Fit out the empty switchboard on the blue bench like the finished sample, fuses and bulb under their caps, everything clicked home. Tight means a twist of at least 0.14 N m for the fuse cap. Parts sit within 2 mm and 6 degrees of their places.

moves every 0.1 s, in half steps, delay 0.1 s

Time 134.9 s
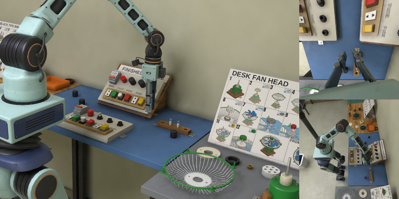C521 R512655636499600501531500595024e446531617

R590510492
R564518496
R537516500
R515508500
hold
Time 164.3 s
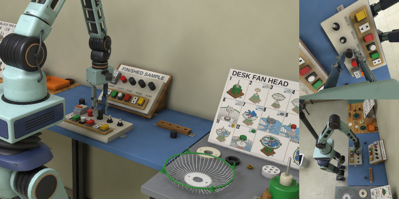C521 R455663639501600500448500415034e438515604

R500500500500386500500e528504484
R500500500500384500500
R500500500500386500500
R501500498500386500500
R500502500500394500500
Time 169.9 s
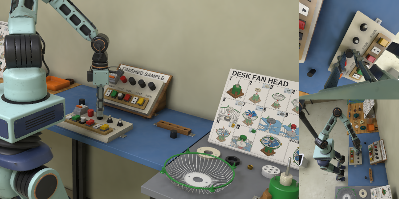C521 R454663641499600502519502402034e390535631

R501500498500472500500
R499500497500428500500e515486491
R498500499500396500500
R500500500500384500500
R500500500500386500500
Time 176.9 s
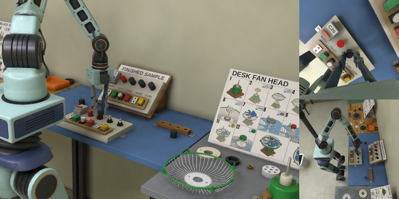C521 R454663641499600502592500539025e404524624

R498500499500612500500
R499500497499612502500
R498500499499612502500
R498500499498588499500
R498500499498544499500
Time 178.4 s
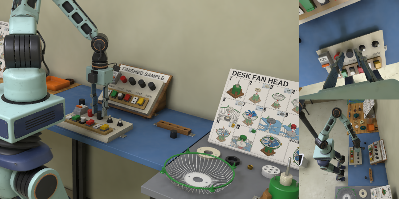C521 R454663641500600501581501442040e395530628

R500496500
R500482500
R497466503500498500500
R486462524500484500500
R476468548500470500500
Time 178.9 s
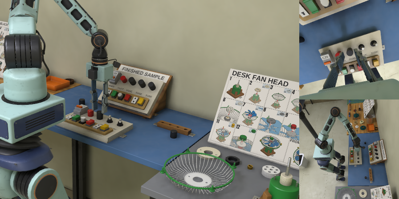C521 R453657642500600502584501446040e392527625

R471482559500454500500
R470494557500442500500
R469498559500436500500
R469500559500434500500
R469500559500434500500e493508506
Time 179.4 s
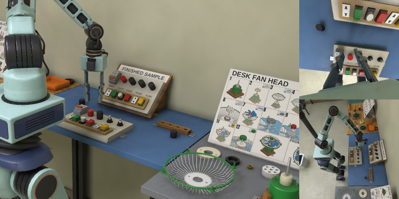C521 R445655658499600501600501496040e389527624

R470502557500436500500
R470502557500438500500
R470502557502438501500
R469502559501436503500
R469502559500436500500
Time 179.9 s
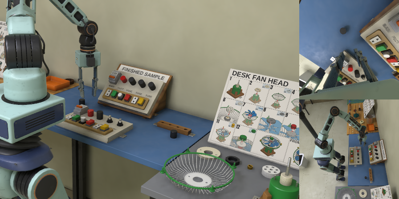C521 R436655674499600501585500553040e389529627

R470504561500436500500
R468508562502442501500
R473514554502462501500
R479520539502482501500
R489514521
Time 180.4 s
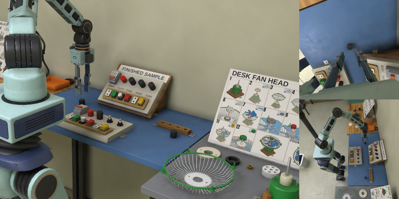C521 R429658688499600500555500584040e389535631

hold
hold
R498500499500500500500
hold
R500502500
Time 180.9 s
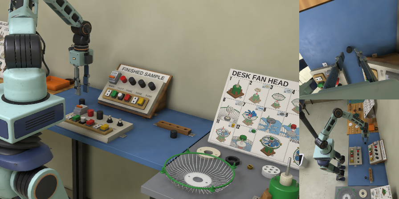C521 R428659689499600501554500584040e389536632

R502512501
R500524500
R499538502
R499544502e498528516
R500540500
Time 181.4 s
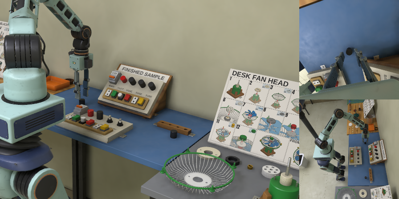C521 R428666690499600500555500584040e390541635

R500530500
R500516500
hold
hold
hold
R500500500500500500460
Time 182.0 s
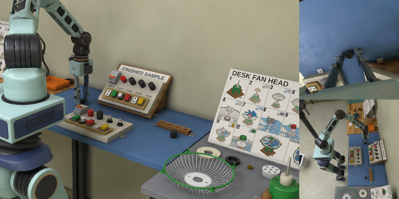C521 R428670690499600501554500584040e390543636

hold
hold
hold
hold
hold
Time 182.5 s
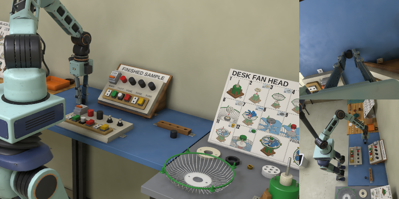C521 R428670689499600501555500584025e390543636

R503486499500496500500
R503464497500488500500
R506452492500472500500
R508452486500450500500
R512462481500436500500
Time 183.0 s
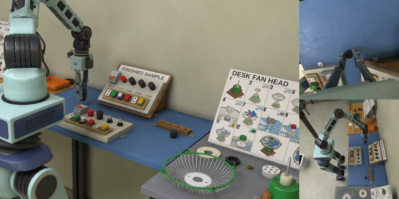C521 R430661688500600501535499594024e392536632

R513472479498432499500
R513480479498434499500
R514484478498434499500
R516486476499432502500
R517488475499432502500e529476482
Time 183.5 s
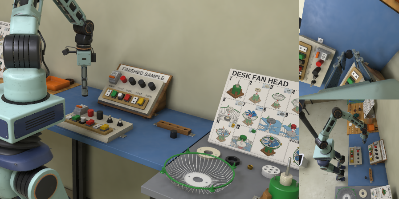C521 R433656682500600501472499596024e400527626

R517490475500432500500
R515492474498432499500
R517492475498432499500
R517496475500432500500
R517498475500432500500
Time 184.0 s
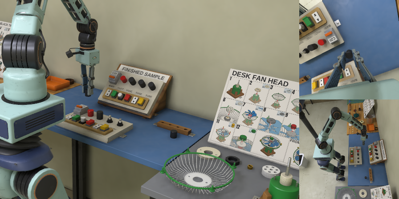C521 R438654675500600501420500560024e408521621

R518498473500432500500
R518498473497432501500
R518498473500432500500
R518498473500434500500
R518500473500432500500
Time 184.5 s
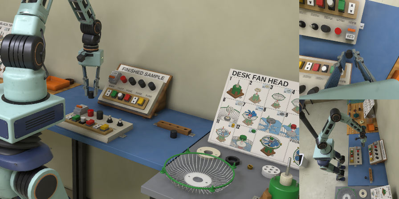C521 R443653667500600501400500501024e417518616

R517500475498432499500e527492483
R517500475498432499500e525492482
R518498473500432500500e527492481
R518498473499434502500
R517498475499432502500
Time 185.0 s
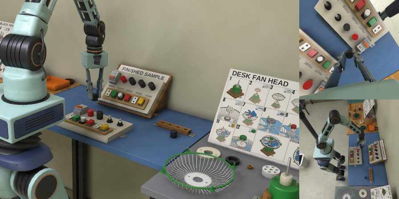C521 R448653660500600500419500441024e425515610

R517500475500430500500
R518500473500432500500
R518500473500434500500
R517498475500432500500
R518498473500432500500
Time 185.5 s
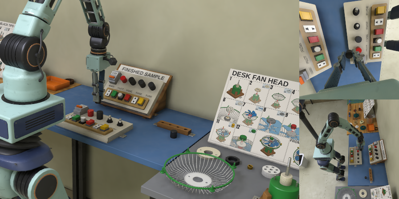C521 R453653653500600500472500404024e433513604

R518500473500432500500
R518500473500432500500
R518500473500432500500e520496478
R517500475500432500500e517498479
R517500475498432499500e523498475
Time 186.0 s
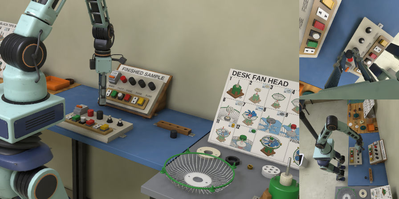C521 R458653645500600500535500406024e440512597

R518500473498432499500e524498473
R519502469500432500500
R524504462500432500500
R526508459500444500500e538504462
R525516461500466500500e541510463
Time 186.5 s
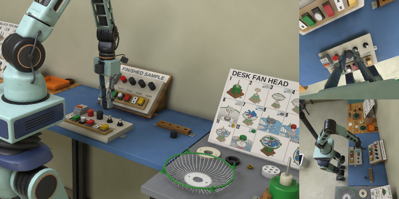C521 R464654636501600500582499443024e448513589

R519516471500484500500
R508508486
R502500496500498500500
R500500500
hold
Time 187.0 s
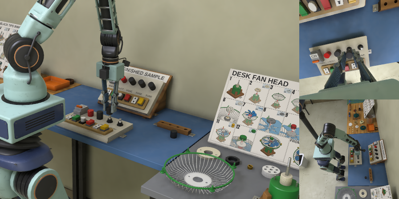C521 R466656632501600500587499450024e452514585

R500504500
R500508500
R501514503e516510502
R501516503e521514502
R500516500e516512504
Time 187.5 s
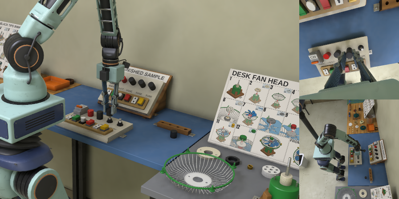C521 R467659632501600499586499450024e455516586

R500516500e508510508
R500516500
R500514500
R500510500
R500510500
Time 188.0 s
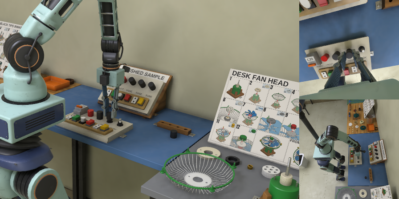C521 R467663632501600500586499450024e456518588

hold
hold
R500506500500546500500
R500506500500594500500
R500506500500614500500
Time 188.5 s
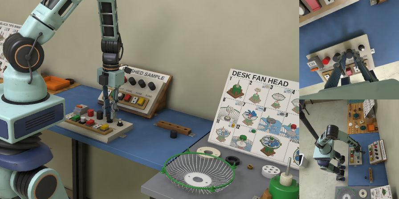C521 R467663632501600500565499424024e454517590

R500506500500616500500
R500506500500614500500
R498506499500614500500
R498506499500616500500
R498506499500614500500
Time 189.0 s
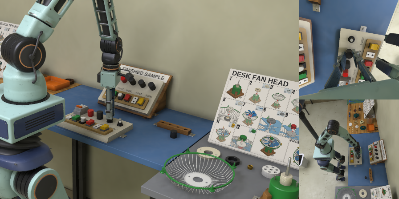C521 R467663632501600500464500407024e446516597

R498506499500614500500
R498506499500616500500
R498506499500616500500
R497506501500614500500e468504530
R497506501500616500500
